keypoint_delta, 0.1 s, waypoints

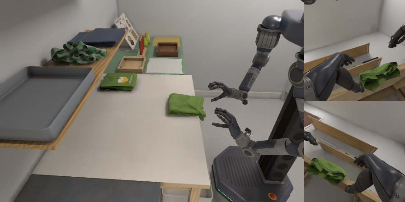R 363 688 1041, -94 24 -26, -23 -97 -6, 80, tips 15 0 124, 21 94 126, 4 95 125, -12 95 122, -28 95 107. L 334 701 834, -85 -1 53, -1 100 0, 85, tips 15 3 125, 21 -98 126, 4 -97 125, -12 -97 122, -28 -97 106. Base. Camera 1505, -1 57 82, 100 2 0

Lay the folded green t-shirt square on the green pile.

R495523503488473489509478493t500500500i501500500m500499500r500500500l500501500 L495516498499482505507492500t500496501i500502500m500501500r500499500l500499500 B500500500
